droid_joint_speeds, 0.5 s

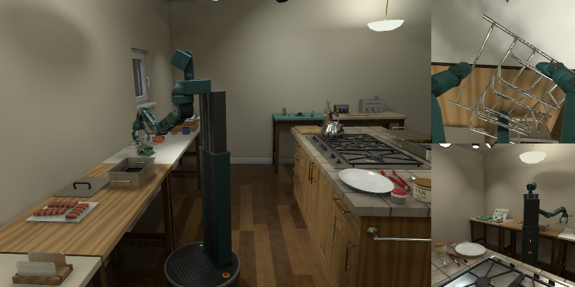R joints 79 57 63 12 -81 163, 217 -602 175, 0 0 -100, -50 87 0, 100, tips 0 -59 153, 51 29 152, -51 29 153. Torso joints 692. Base. Camera 706 1621 685, -45 -86 -24, -88 47 -3

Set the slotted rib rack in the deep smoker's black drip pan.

[0.00, 0.00, 0.00, 0.00, 0.00, 0.00, 0.42, 0.000, 0.000, 0.000, 0.000, 0.000, 0.000, 0.000, 0.000, 0.000, 0.000, -0.035, 0.000, 0.050]
